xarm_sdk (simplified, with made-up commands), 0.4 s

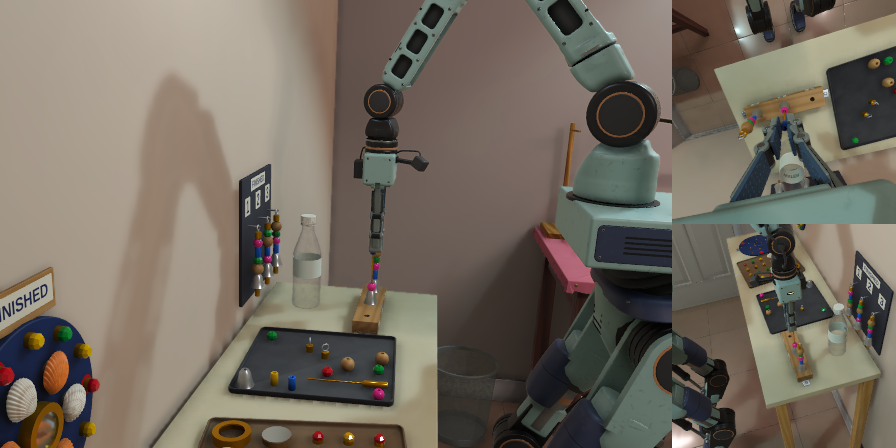R 441 -114 157, 0 0 -100, 0 100 0, 11. Base. Camera 341 1151 499, 14 -96 -24, -99 -15 4
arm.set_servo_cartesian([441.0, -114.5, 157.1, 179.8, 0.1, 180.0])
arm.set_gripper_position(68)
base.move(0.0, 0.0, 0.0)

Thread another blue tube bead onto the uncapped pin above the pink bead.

arm.set_servo_cartesian([440.1, -114.3, 115.9, 179.8, 0.2, 180.0])
arm.set_gripper_position(0)
base.move(-0.1, -0.1, 0.0)
